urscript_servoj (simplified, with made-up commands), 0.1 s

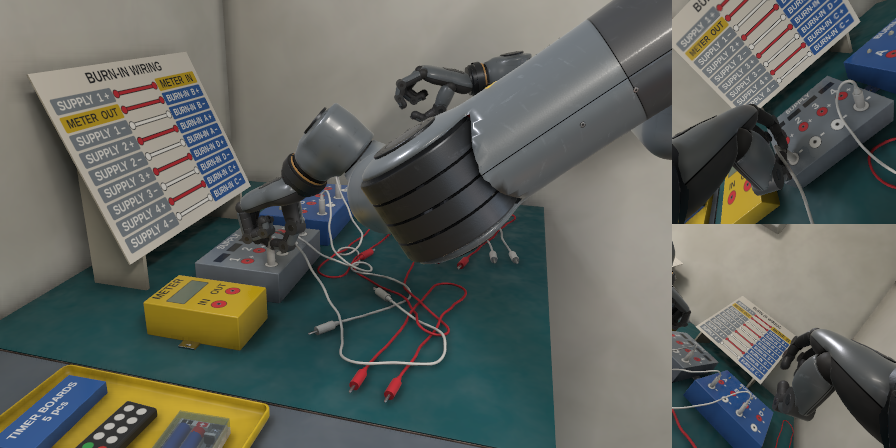R joints -44 52 16 120 -35 15 87, 446 -378 225, 64 20 -74, 71 22 67, 7, tips 17 30 108, 25 63 109, 6 43 74, -13 40 67. L joints 48 35 -74 99 16 -67 79, 580 -4 73, 6 -3 -100, -99 10 -6, 0, tips 17 -38 104, 25 -55 106, 6 -45 63, -14 -43 56. Torso joints 701. Base. Camera 253 762 424, 26 -90 -35, -96 -28 0
right: servoj([-0.7754, 0.9080, 0.2877, 2.1006, -0.6189, 0.2628, 1.5134])
right: rq_move(237)
right: set_thumb([0.017, 0.030, 0.108])
right: set_index([0.025, 0.063, 0.109])
right: set_middle([0.006, 0.043, 0.074])
right: set_ring([-0.013, 0.040, 0.067])
left: servoj([0.8405, 0.6060, -1.2842, 1.7287, 0.2801, -1.1694, 1.3854])
left: rq_move(255)
left: set_thumb([0.017, -0.038, 0.104])
left: set_index([0.025, -0.055, 0.106])
left: set_middle([0.006, -0.045, 0.063])
left: set_ring([-0.014, -0.043, 0.056])
set_torso([0.701])
set_base([0.000, 0.000, 0.0000])

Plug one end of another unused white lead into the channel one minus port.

right: servoj([-0.7474, 0.9102, 0.2398, 2.1048, -0.6386, 0.1989, 1.5116])
right: set_thumb([0.017, 0.029, 0.108])
right: set_index([0.026, 0.064, 0.109])
right: set_middle([0.006, 0.043, 0.075])
left: servoj([0.8394, 0.6140, -1.2807, 1.7434, 0.2974, -1.1869, 1.3742])
left: set_thumb([0.018, -0.038, 0.105])
left: set_middle([0.006, -0.044, 0.070])
left: set_ring([-0.014, -0.041, 0.062])
set_torso([0.700])
set_base([0.000, 0.000, -0.0009])
